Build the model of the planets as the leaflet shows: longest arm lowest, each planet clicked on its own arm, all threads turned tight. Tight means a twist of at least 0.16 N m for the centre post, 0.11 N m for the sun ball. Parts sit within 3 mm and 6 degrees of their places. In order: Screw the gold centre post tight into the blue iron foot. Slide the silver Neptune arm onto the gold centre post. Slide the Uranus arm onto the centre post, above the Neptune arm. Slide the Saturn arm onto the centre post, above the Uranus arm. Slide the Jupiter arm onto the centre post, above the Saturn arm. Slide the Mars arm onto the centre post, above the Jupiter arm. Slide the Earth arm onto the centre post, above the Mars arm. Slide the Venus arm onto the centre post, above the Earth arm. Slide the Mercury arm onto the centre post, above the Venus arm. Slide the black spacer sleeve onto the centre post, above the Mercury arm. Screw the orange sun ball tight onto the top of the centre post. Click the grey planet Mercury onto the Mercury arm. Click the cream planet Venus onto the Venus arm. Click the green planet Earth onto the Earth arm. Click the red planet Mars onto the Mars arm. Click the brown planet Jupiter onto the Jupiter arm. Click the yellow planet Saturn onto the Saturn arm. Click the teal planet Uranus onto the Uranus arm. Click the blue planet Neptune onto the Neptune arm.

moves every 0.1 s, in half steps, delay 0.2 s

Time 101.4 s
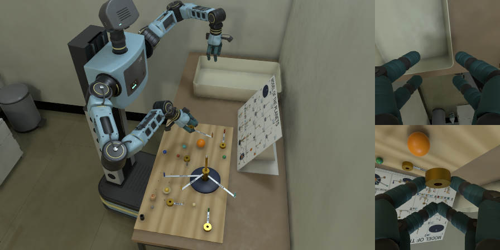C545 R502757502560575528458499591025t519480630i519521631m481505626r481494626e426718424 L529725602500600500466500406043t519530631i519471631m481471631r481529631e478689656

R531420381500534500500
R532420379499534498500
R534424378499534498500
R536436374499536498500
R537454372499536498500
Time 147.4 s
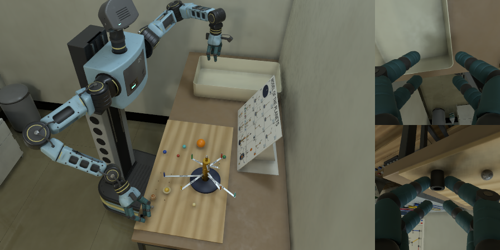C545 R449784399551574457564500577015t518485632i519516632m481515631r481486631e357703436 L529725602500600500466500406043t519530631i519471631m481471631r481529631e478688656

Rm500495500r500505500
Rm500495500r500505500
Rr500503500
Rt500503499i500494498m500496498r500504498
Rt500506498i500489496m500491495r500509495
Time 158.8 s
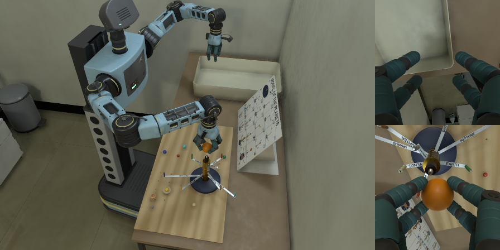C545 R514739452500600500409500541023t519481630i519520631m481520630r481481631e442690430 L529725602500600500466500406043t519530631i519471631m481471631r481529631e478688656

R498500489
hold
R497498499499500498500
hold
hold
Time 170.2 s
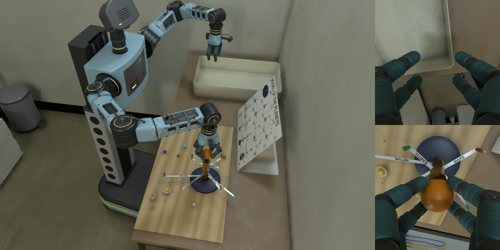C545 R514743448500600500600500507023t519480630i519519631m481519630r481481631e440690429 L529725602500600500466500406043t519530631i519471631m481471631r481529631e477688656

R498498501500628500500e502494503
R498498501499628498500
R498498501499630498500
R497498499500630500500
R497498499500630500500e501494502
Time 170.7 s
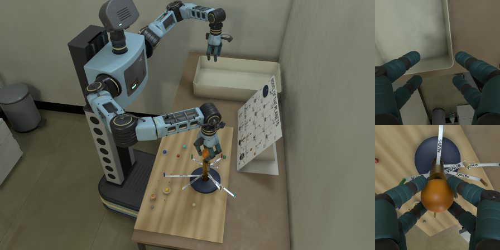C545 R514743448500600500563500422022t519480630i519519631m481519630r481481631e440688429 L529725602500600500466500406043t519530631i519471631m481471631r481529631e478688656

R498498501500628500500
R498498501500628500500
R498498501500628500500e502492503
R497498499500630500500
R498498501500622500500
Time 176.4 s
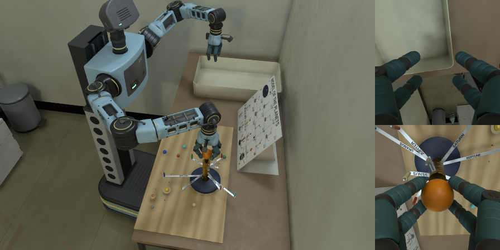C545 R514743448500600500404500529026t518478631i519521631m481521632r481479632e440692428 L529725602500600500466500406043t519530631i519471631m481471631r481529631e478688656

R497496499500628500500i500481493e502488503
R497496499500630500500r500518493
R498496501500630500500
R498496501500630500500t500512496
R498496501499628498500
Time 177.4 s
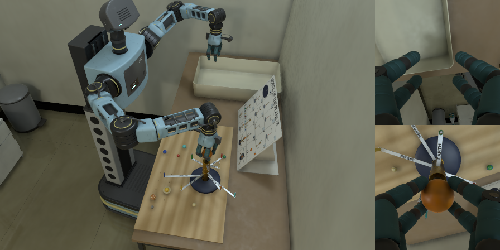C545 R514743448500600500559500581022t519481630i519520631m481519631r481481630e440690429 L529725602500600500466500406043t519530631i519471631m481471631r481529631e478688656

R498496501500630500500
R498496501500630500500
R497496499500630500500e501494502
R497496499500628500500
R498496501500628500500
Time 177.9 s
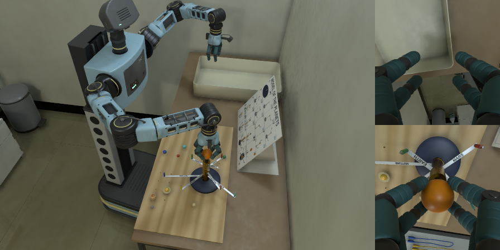C545 R514743448500600500600500497022t519481630i519520631m481519631r481481630e440690429 L529725602500600500466500406043t519530631i519471631m481471631r481529631e478688656

R498496501499628498500e501494502
R497496499499628498500
R497496499500628500500
R497496499500630500500e502492503
R498496501500630500500
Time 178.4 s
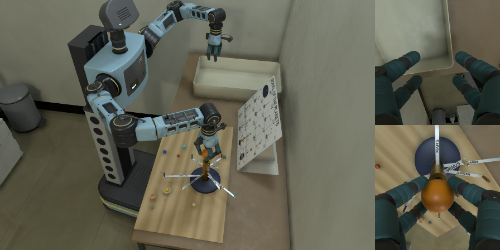C545 R514743448500600500555500417022t519481630i519520631m481519631r481481630e440689429 L529725602500600500466500406043t519530631i519471631m481471631r481529631e477688656

R497496499500628500500
R497496499500628500500e505492504
R497496499500628500500
R497496499500622500500
R497496499500586500500
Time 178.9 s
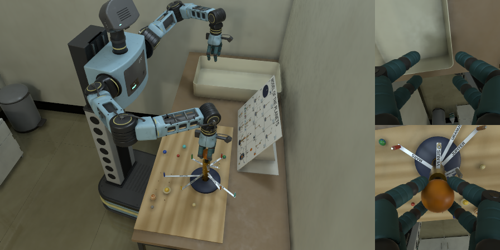C545 R514743448500600500463500407022t519481630i519520631m481519631r481481630e440688429 L529725602500600500466500406043t519530631i519471631m481471631r481529631e478688656

R497496499500546500500
hold
Rt499508498i501487496m501488496r501512496
Ri501487496m501488496r501512496
Ri501487496m501487496r501513496
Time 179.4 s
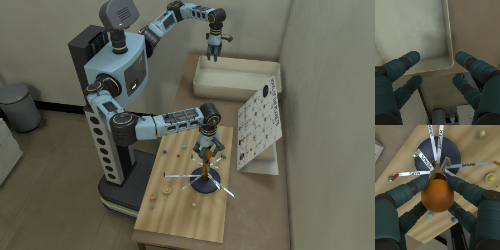C545 R514743448500600500418500443022t519481630i519520631m481519631r481481630e440687429 L529725602500600500466500406043t519530631i519471631m481471631r481529631e477688656

Ri501487496m501487496r501513496
Ri501487495m501487495r501513495
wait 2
R496494501500496500500t500504499i501493498m501493498r501507498
R496494501500490500500t501500500i500500501m500500501r500500501
R497494499500470500500t500498500i500502500m500502500r500498500
R497496499500446500500t500496500i500504500m500504500r500496500e505494504
R497498499500416500500t499492499i500507499m500507499r500493499
R497498499500392500500t499492500i500507500m500508500r500493500
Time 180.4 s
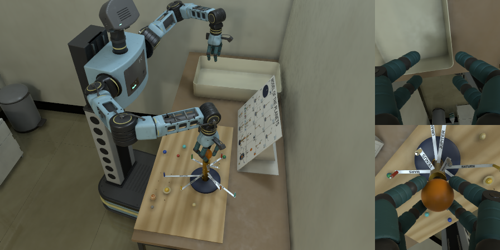C545 R514743448500600500424500435027t519479631i519522631m481521632r481478631e439687429 L529725602500600500466500406043t519530631i519471631m481471631r481529631e477688656

R497500499500380500500t500495500i500504500m500505500r500496500
R497500499500376500500t500499500i500501500m500502500r500499500
R497500499500374500500e500504500
R496500501500374500500
R497498499500374500500
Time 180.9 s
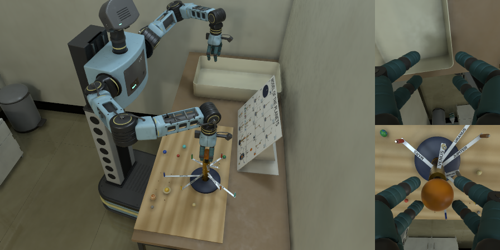C545 R514743448500600500496500400041t519471631i519528631m481528631r481472631e440688429 L529725602500600500466500406043t519530631i519471631m481471631r481529631e478688656

R497498499500376500500
R497500499500376500500e500504500
R497500499500374500500
R497500499500374500500
R497498499500374500500
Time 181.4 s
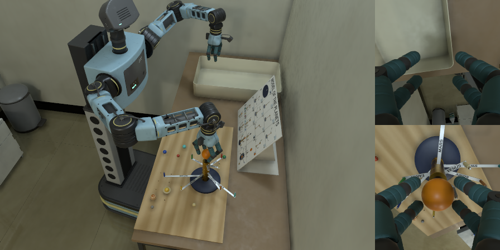C545 R514743448500600500578500437040t519472631i519528631m481528631r481472631e440689429 L529725602500600500466500406043t519530631i519471631m481471631r481529631e478688656

R497498499500374500500e507502503
R497500499500374500500
R499498498500374500500
R497500499500382500500
R497498499500418500500
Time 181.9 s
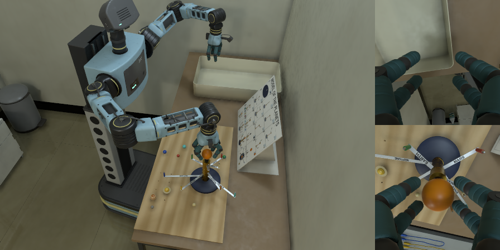C545 R514743448500600500596500527040t519472631i519528631m481528631r481472631e439689428 L529725602500600500466500406043t519530631i519471631m481471631r481529631e478688656

R497500499500458500500
hold
hold
R498498501500500500500
Rt500504500i500495500m500495500r500505500e505490504
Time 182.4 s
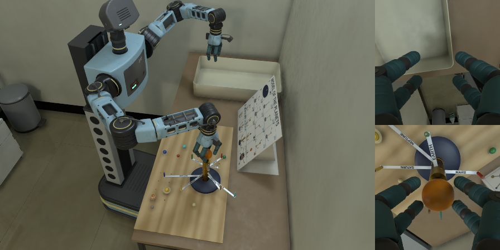C545 R514743448500600500574500567040t519472631i519528631m481528631r481472631e440691428 L529725602500600500466500406043t519530631i519471631m481471631r481529631e478688656

R497498499500502500500
R497500499500504500500t500504500i500495500m500495500r500505500
R497498499500508500500t500504500i500495500m500495500r500505500
R497500499500516500500t500504500i500495500m500495500r500505500
R497498499500542500500t500504500i500495500m500495500r500505500
R497500499500570500500t500504500i500501500m500500499r500499500
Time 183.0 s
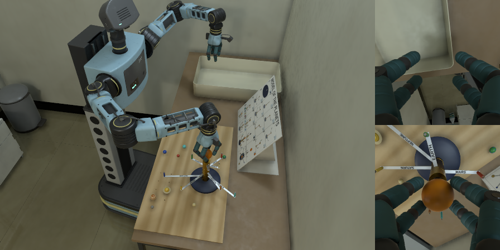C545 R514743448500600500576500565030t519476631i519523631m481523631r481477631e440690429 L529725602500600500466500406043t519530631i519471631m481471631r481529631e478688656

R497500499500600500500t500501500i500496499m500496499r500504499
R497500499500618500500t500506498i500488496m500487496r500512496
R497500499500630500500t500510496i500480493m500480493r500519493e501496502
R497500499500634500500t500512496i500480492m500479492r500520492
R497498499500636500500t500511496
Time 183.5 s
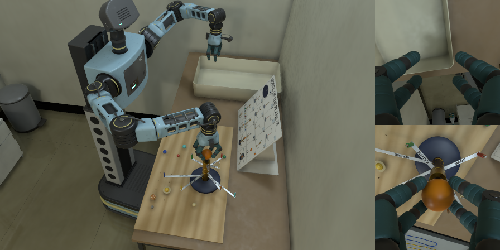C545 R514743448500600500598500517025t519480631i519521631m481521631r481480631e440690429 L529725602500600500466500406043t519530631i519471631m481471631r481529631e478688656

R497498499500630500500m500481493e502490503
R497498499499604498500i500481493
R497498499499576498500
R496498501499554498500
R497498499500546500500
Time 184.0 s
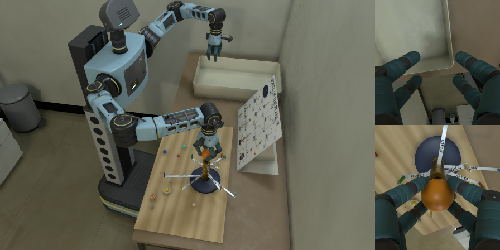C545 R514743448499600500571500429022t519481630i519519631m481519631r481480631e440688429 L529725602500600500466500406043t519530631i519471631m481471631r481529631e478688656

R497498499500542500500
R497498499500542500500
R497498499502542499500
R497498499502544499500
R497498499500544500500
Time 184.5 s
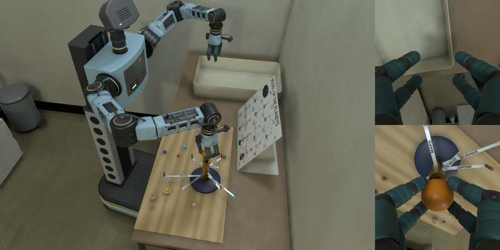C545 R514743448500600500540500408022t519481630i519519631m481519631r481480631e440688429 L529725602500600500466500406043t519530631i519471631m481471631r481529631e478688656

R497498499500544500500
R497498499500542500500
R497498499500542500500e502492503
R496498501500544500500
R497498499499544498500
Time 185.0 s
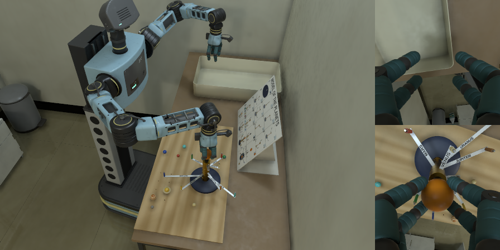C545 R514743448500600500509500400022t519481630i519519631m481519631r481480631e440688429 L529725602500600500466500406043t519530631i519471631m481471631r481529631e478688656

R497498499499544498500
R497498499500542500500
R497498499500544500500
R497498499500544500500
R497498499500544500500
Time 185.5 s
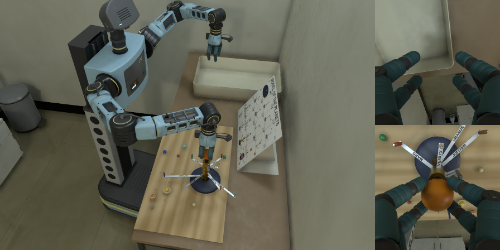C545 R514743448500600500476500403022t519481630i519519631m481519631r481480631e440687429 L529725602500600500466500406043t519530631i519471631m481471631r481529631e478688656

R497498499500542500500
R497498499500534500500
R497498499500526500500
R497498499500498500500
hold
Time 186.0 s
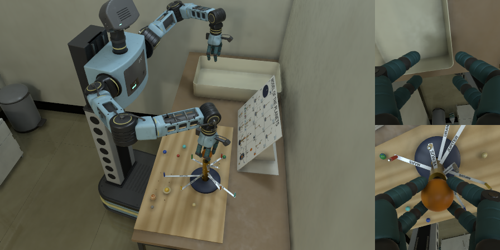C545 R514743448500600500448500415022t519481630i519519631m481519631r481481631e440687429 L529725602500600500466500406043t519530631i519471631m481471631r481529631e478688656

hold
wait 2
Rt500509497i500485494m500484494r500516494
Rt500504499i500494498m500493498r500507498
Rt500499500i500501500m500501500r500499500
Rt500497500i500503500m500503500r500497500
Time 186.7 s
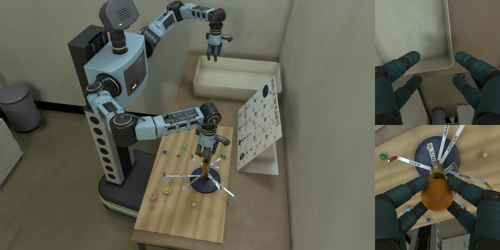C545 R514743448500600500449500414024t519480630i519520631m481520631r481480631e440688429 L529725602500600500466500406043t519530631i519471631m481471631r481529631e478688656

Rt500495500i500504500m500504500r500496500
Rt500492500i500509500m500509500r500492500
Ri500509500r500491500
Rt499496501i500506500m500505500r500495500
Ri500502500
hold
R497498499
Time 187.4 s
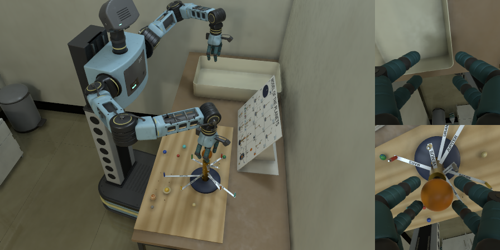C545 R514743448500600500449500414042t519471631i519529631m481529631r481471631e440688429 L529725602500600500466500406043t519530631i519471631m481471631r481529631e478688656

R497486499
R497472499
R491460497500492500500
R482454491500480500500
R466446477500460500500
R448442465501440502500
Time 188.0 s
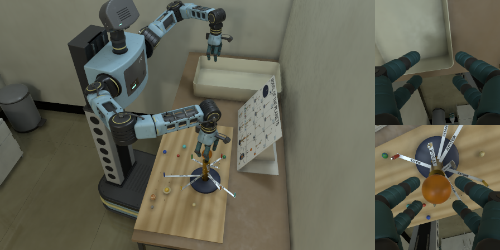C545 R514738447500600500451500413042t518471631i519529631m481529631r481471631e439686429 L529725602500600500466500406043t519530631i519471631m481471631r481529631e478688656

R433442454501422502500
R420452445499410503500e432494471
R411474439499404503500e421502469
R403500435501402504500
R402532433499402506500
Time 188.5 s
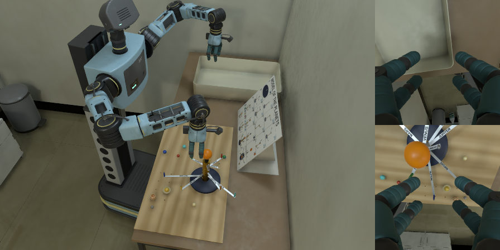C545 R501727439500600500499500400042t518471631i519529631m481529631r481471631e429685424 L529725602500600500466500406043t519530631i519471631m481471631r481529631e478688656

R402560433499402506500
R406584436498402504500
R412600441498402504500
R421608447498402504500
R430610453497400502500
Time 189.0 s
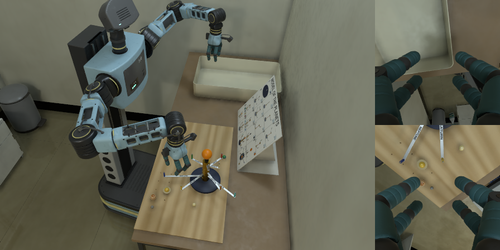C545 R481737425498600498566499425042t518471631i519529631m481529631r481471631e409691418 L529725602500600500466500406043t519530631i519471631m481471631r481529631e478688656

R436608459497400502500
R441606463496400501500
R444606468496402501500
R448606470496404501500
R454596475494414499500
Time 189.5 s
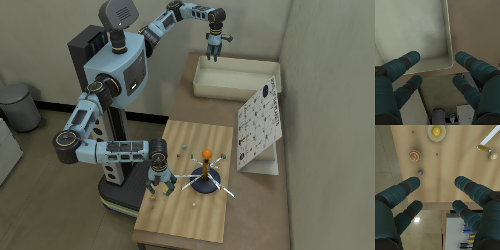C545 R467761415500600495599500490042t518471631i519529631m481529631r481471631e392698418 L529725602500600500466500406043t519530631i519471631m481471631r481529631e478688656

R463584481494426499500
R472562487496446498500
R483544492497466499500
R491524497499482498500
hold
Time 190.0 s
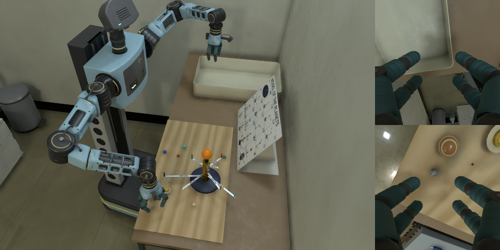C545 R459780410504600493589500545042t518471631i519529631m481529631r481471631e385701420 L529725602500600500466500406043t519530631i519471631m481471631r481529631e478688656

R497502499500498500500
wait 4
R499500503
R502500503
hold
hold
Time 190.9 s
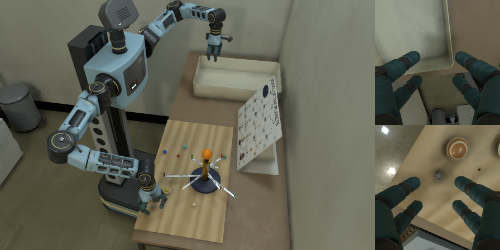C545 R458782410504600492587500549042t518471631i519529631m481529631r481471631e384701420 L529725602500600500466500406043t519530631i519471631m481471631r481529631e478688656

R498500501
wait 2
R497504499t500505500i500495500m500495500r500505500
R499510498
R498520497t500505500m500495500
R498526497t500505500i500495500m500495500r500505500
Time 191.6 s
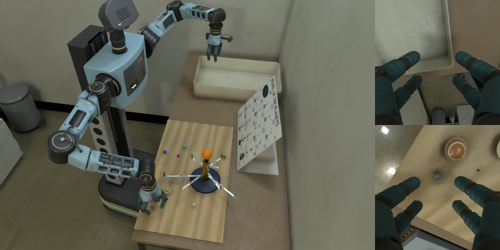C545 R459782410504600492587500549040t518472631i519529631m481528631r481471631e385701420 L529725602500600500466500406043t519530631i519471631m481471631r481529631e478688656

R499524498m500496500r500505500
R499518498t500504499i500495499m500495499r500505499
Rt500501500i500498500m500498500r500502500
R498504501
hold
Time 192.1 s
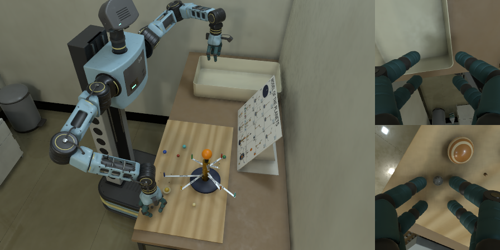C545 R459787409504600493587500549026t518479631i519522631m481521631r481479631e387702420 L529725602500600500466500406043t519530631i519471631m481471631r481529631e478688656

hold
Rt500504500i500496500m500495500r500504500
hold
Rt500505500i500496500m500495500r500504500
Rt500505500i500496500m500495500r500504500
Rt500505500i500496500m500495500r500504500
